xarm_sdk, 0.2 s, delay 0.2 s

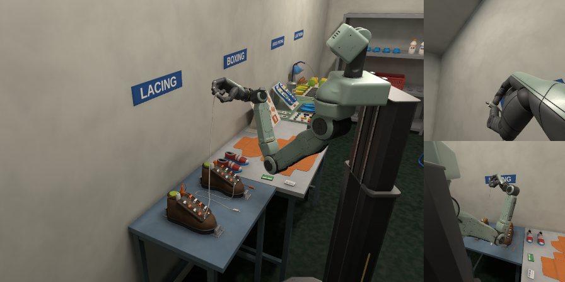R 521 -229 615, 64 74 -23, 63 -33 71, 0, tips 22 44 128, 25 67 131, 8 54 76, -14 51 67. Base. Camera 508 1066 1002, 2 -90 -43, -100 -2 -1
arm.set_servo_cartesian([520.8, -229.1, 615.1, 107.7, -42.2, 127.1])
arm.set_gripper_position(0)
arm.move_thumb(22.2, 43.8, 128.5)
arm.move_index(24.9, 67.1, 131.0)
arm.move_middle(8.2, 54.1, 76.0)
arm.move_ring(-14.0, 51.5, 67.3)
base.move(0.0, 0.0, 0.0)

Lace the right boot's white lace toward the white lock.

arm.set_servo_cartesian([508.7, -313.8, 559.9, 107.9, -52.7, 119.1])
arm.move_thumb(24.3, 53.8, 124.4)
arm.move_index(28.0, 53.1, 121.9)
arm.move_middle(8.1, 53.9, 76.2)
arm.move_ring(-14.0, 51.5, 67.9)
base.move(0.2, 0.0, 0.0)
